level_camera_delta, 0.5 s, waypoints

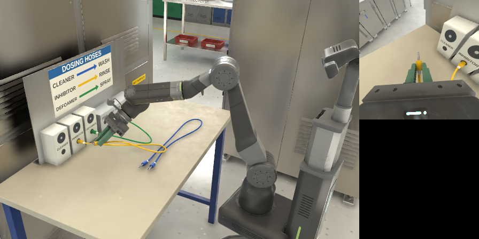R -294 743 1169, -67 62 -42, -52 1 85, 15. Base. Camera 1693, 2 48 88, 100 -3 0

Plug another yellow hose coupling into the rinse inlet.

R538487654503547493485 B500500500
